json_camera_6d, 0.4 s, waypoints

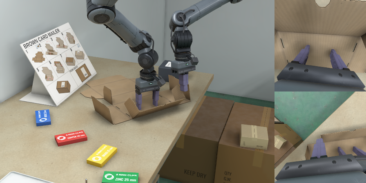R 197 -14 1581, 7 95 29, -81 22 -54, 0. L 43 56 1616, -1 91 41, -89 18 -42, 69. Base. Camera 1517, 1 -92 -40
{"right": {"position": [0.197, -0.014, 1.581], "rotation": [0.578, 0.199, -0.791, -0.813, 0.221, -0.539], "gripper": 0.000}, "left": {"position": [0.043, 0.056, 1.616], "rotation": [0.458, 0.365, -0.811, -0.889, 0.175, -0.423], "gripper": 0.069}, "base": [0.000, 0.000, 0.000]}

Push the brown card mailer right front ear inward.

{"right": {"position": [0.169, -0.030, 1.621], "rotation": [0.576, 0.209, -0.790, -0.815, 0.223, -0.535], "gripper": 0.000}, "left": {"position": [0.045, 0.062, 1.617], "rotation": [0.451, 0.365, -0.814, -0.892, 0.173, -0.417], "gripper": 0.070}, "base": [0.000, 0.000, 0.000]}
